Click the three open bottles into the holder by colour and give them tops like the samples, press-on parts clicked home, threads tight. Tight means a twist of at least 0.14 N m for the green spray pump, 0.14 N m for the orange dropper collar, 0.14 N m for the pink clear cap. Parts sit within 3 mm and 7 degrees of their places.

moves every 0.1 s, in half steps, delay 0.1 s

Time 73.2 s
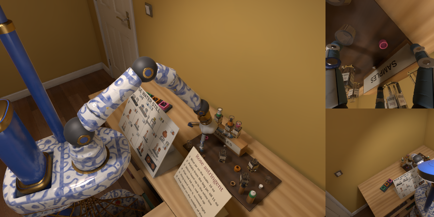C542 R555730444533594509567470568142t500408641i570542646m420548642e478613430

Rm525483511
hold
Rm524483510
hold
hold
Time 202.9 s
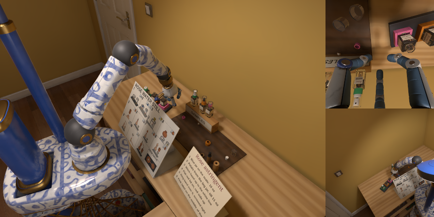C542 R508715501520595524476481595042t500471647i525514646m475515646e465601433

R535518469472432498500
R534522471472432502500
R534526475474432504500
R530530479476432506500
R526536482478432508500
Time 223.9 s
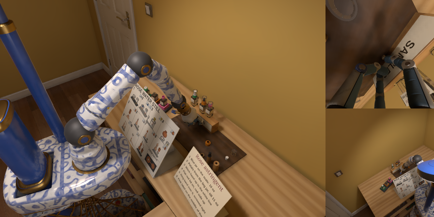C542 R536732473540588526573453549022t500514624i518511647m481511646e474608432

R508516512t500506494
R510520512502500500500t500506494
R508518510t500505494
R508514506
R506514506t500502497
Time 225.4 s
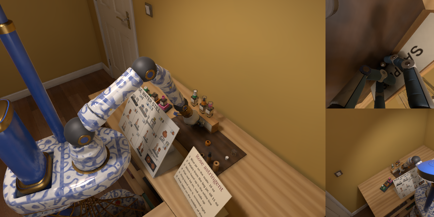C542 R539739476540588527573452549029t500526608i518509647m482510647e477615434

hold
Rt500500501i497500500m503499500
Rt500500499
Ri496501500
Rt500500499i496502500
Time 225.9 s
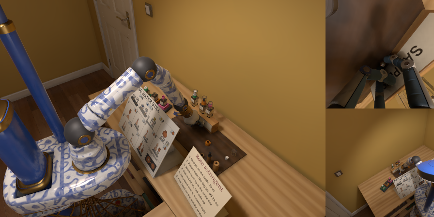C542 R539739476540588527573452549027t500526608i517509647m482509647e477615434

Rt500500501i495502500m502500500
Rt500500502i495502500
hold
hold
hold
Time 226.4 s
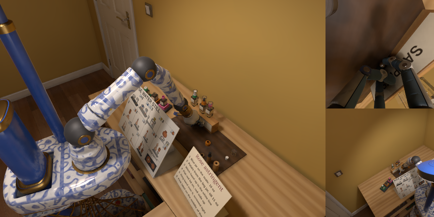C542 R539739476540588527573452549024t500526610i511509647m482509647e477615434

hold
R498500500
R494496496498500504500
R488494492494500508500i501496500
R482494488490500514500
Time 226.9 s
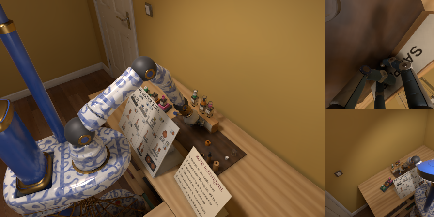C542 R537738475538589525574455550024t500526609i511510647m484509647e476614434

R480496488488500518500i501497500
R482498490488500518500t500500499
R484498490488500516500
R482498490488500516500
R484496490488500518500
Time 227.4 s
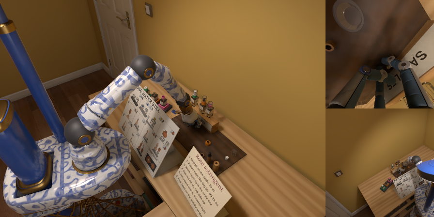C542 R532738472524596516579471554023t500526609i512507647m484509647e475613434

R484498490488500518500t500500501
R488500492492500514500
R490502496494500508500
R496502498496500504500t500500499
R498502498
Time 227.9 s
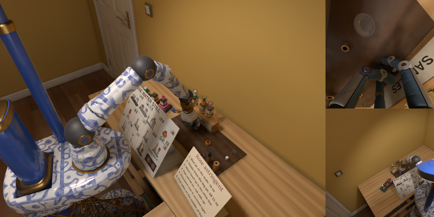C542 R529738471514599509582484555023t500526609i512507647m484509647e476614434

hold
hold
Rt500500501
Rm501500500
hold
R500502502t500500499
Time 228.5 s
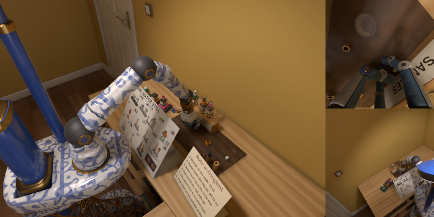C542 R529738470514599509582484555022t500526608i512506646m485509647e476614434

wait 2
R498502500
Rt500500501
Ri500501501
hold
Rt500500499
Ri501500500
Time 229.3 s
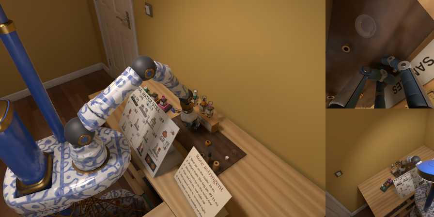C542 R529738470514599509582484555022t500526608i511507647m485510647e476614434

hold
Rt500500501i502500500
Ri503500500
Ri503501500m497502500
Ri502502500
Rt500500499i502502500m497501500
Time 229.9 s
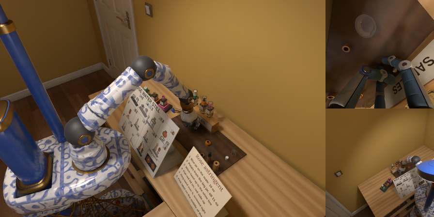C542 R529738471514599509582484555024t500526609i513507646m484510647e476614434

Ri502503500m497502501
Rm496502501
Ri502502500m496502502
Rt500500501i504502500m497501501
Rm498500501
Ri502500501m499500501
Rt500500499m500499501
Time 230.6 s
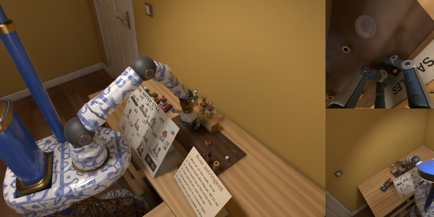C542 R529738471514599509582484555029t500526609i518511646m483510647e476614434

Rm501499501
hold
Rt500500501
R504498502504500496500m499500500
R510492506510500488500m498501500
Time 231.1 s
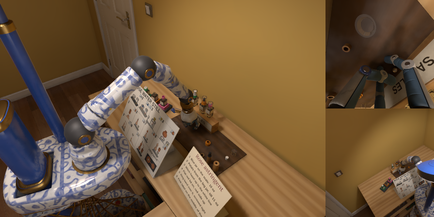C542 R529738470514599509582483555028t500527609i518510647m484510647e476614434

R516488508514500482500m497501500
R518486510514500478500t500500499m498501500
R520490510514500478500
R520496510516500478500m500500499
R520500510516500478500t500500501
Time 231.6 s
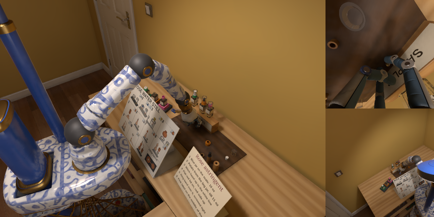C542 R534735473530593520577464552029t500527608i518510647m482511647e475611433

R518500510516500478500
R514498508512500484500
R508498504506500492500
Rt500500499
hold
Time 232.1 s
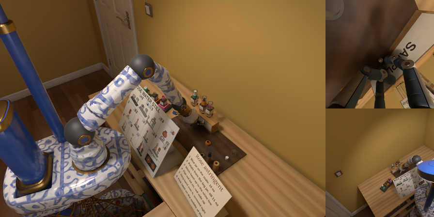C542 R538735475542586529571449548029t500527610i518510647m482510646e475612433

hold
hold
Rt500500501
hold
hold
Rt500500499
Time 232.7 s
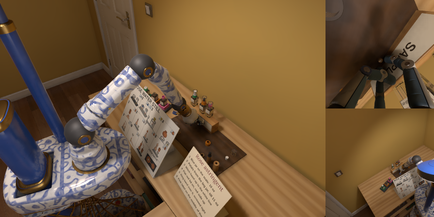C542 R538735475542586529571449548029t500526609i518510647m482510646e475612433

Rt500499499
R500502500
R502508500t500500501
R504514502
R504514502
R504510502
R502508500t500500499
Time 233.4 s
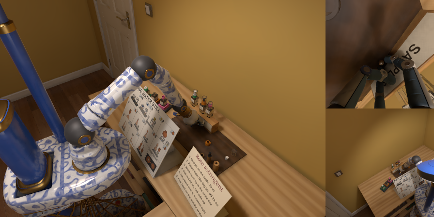C542 R538738476542586529571449548029t500526610i518510647m482510646e476614434

R500508500
R500506500
hold
Rt500500501i501500500
hold
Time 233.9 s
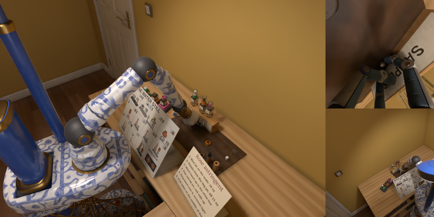C542 R539739476542586529571449548029t500526609i518510647m482510646e477615434

Rm503498501
Rt500500499i497498500
hold
Rm503498500
R498502502500500500500t500500501m503498500
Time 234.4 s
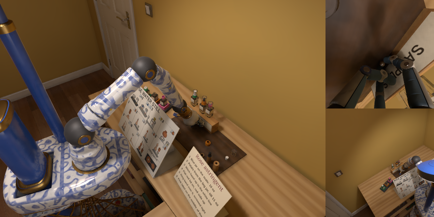C542 R539739475543586529571449548026t500526608i516509647m484510648e477615434

hold
Rm503498500
Rm503498500
Rt500500499
Rm503498500
hold
Rt500500501
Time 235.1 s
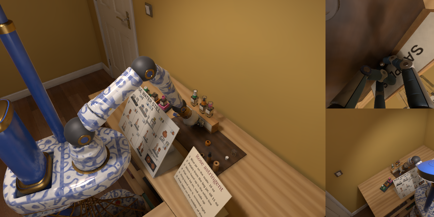C542 R538739475543586528571448548026t500527609i515509647m484509649e476615434

Rm502499500
hold
hold
Rt500500499
hold
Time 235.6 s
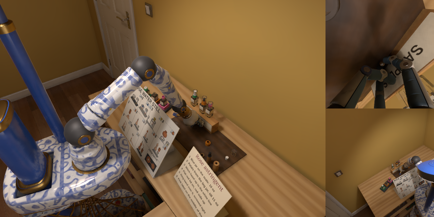C542 R538738475543586528571448548026t500527610i515509647m484509649e476615434

hold
hold
hold
R500504500
R498504500
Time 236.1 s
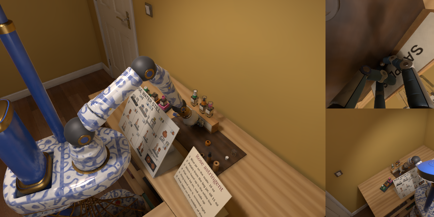C542 R538738475543586528571448548026t500526609i515509647m484510649e476615434

R496504500m501499500
R496504498t500500499
R496502498500500502500
R496502498498500504500t500500501
R496502498
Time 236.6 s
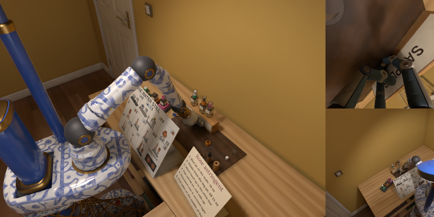C542 R538739475542586528572449548027t500527608i515509647m483512650e476614434

R496502496498500504500m502497499
R496502496
R496502496498500504500t500500499m501497499
R494500496m501498500
R494500496498500504500
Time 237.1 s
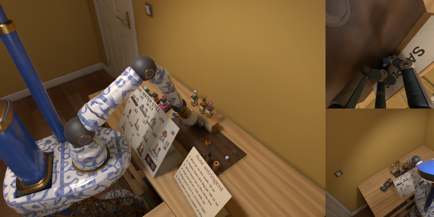C542 R536739474540587527573452549027t500527609i515509647m484514650e476614434

Rt500500501
R496500498498500502500
R496500498498500502500m501498499
R496500498498500504500
R498500496498500504500t500500499
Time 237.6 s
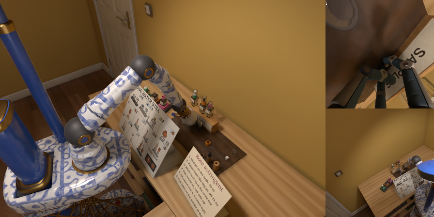C542 R535739474538589526574454550027t500527610i515509647m485514650e476613434

R496500496m501499500
R496500498498500502500i499499500
R496500498498500504500i498498500
R496500498
R496500496498500502500
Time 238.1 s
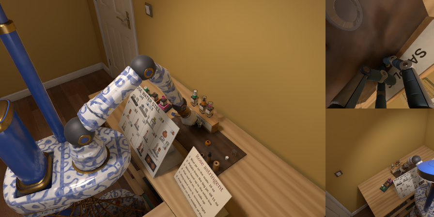C542 R534739473536590524575457550027t500527609i514509647m485515650e476613433

R496500498498500502500
R496500498498500502500i499498500
R498500498498500502500t500500499m500499500
R498502498498500502500t500499500
R498502498i498498500m501499500
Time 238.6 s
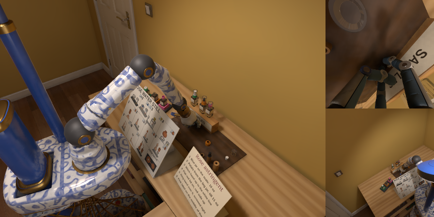C542 R534738473535591523575458551026t500526608i513509647m485515650e475612433

R498502498500500502500t500500501
R498502498
hold
Rt500500499i498496499
hold
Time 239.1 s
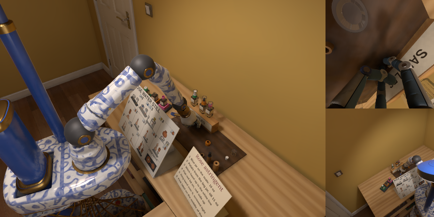C542 R533738472534591523576459551026t500526609i513510648m486515651e476612433

hold
hold
hold
hold
Rt500500501i502501500m494497500
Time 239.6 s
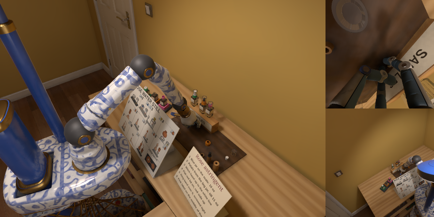C542 R533738472534591523576459551026t500526608i513510648m486515651e476612433

Rt500499500i504502500
Ri503502500m494497500
Rt500500499i504502501m494497500
Rt500501500i500500501
Rt500501501i499499500m494497499
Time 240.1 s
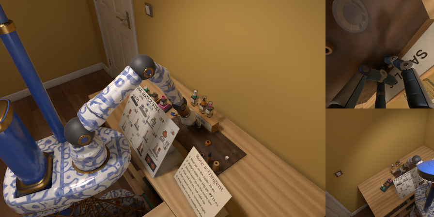C542 R533738472534591523576459551030t500526608i516512649m482514650e475612433

Ri497498499m494497499
Ri496498499m494497499
Rt500500499i495497498m495497499
Rm498497499
Ri496496499m502498499
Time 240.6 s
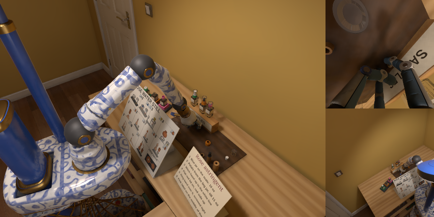C542 R533739472534591523576459551030t500526608i513511648m477511648e476612433

Rt500500501i499497500m506498498
R500500500
R502492500i504501501m504501499
R506484504502500496500i505502501
R510482508504500492500t500500499i504501500
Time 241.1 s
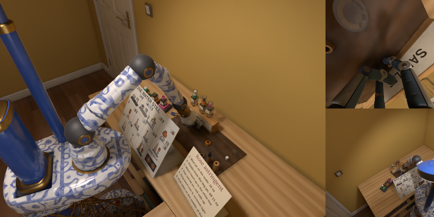C542 R534737472535591523575458551027t500526609i515511649m482510646e475611433

R514486512506500490500i504501500
R518492512508500490500i503500499
R518496512508500490500t500500501i502500499
R512498508
Ri500499499
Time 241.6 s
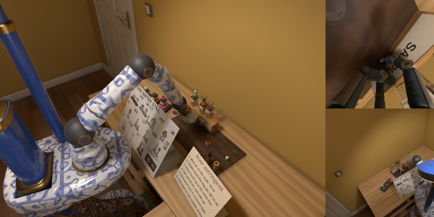C542 R538735475542586528572450548030t500527609i519511648m483510646e475612433

R500500500500500498500
Rt500500499
hold
hold
Rt500500501
hold
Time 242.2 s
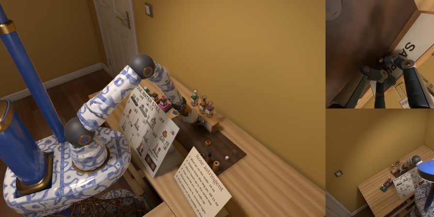C542 R538735476542586528571449548029t500527609i518510647m483510646e475612433

hold
R500506500
R502514500t500500499
R502516502
R502510502
R502508502t500499501
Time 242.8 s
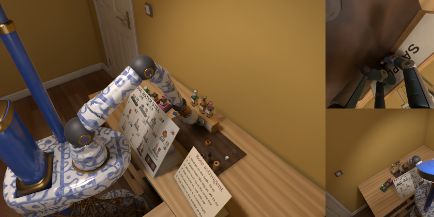C542 R538737476542586528571449548029t500527609i518510647m483510646e476614434

R502508500
hold
hold
Rt500500499
Rt500500498
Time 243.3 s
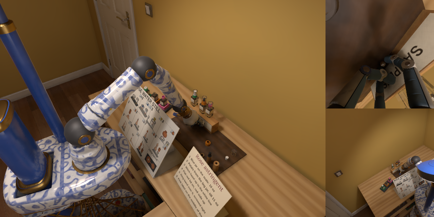C542 R538739476542586528571449548029t500526609i518510647m483510646e476615434

Rt500500499i497499501m503498501
hold
Rt500500501
Ri497498500m503498500
Ri497498500m503498500
Rt500500499m503498500
